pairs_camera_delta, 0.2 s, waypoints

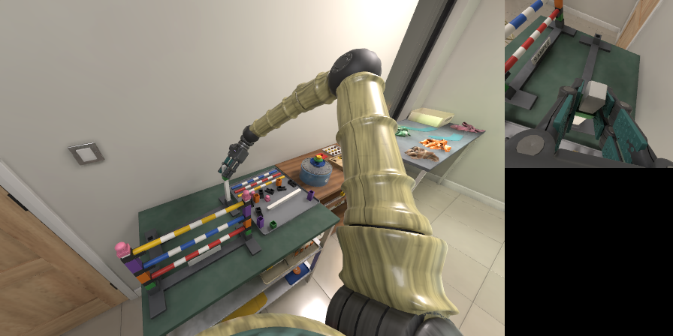R -135 22 840, -57 82 5, -60 -46 66, 26. Base. Camera 744, 0 -82 -57

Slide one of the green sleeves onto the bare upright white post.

position x=+0 y=+39 z=+28 rotation rx=+0.2 ry=+0.1 rz=+0.1 grip=-6 | base forward=+0 left=+0 turn_left=+0.0
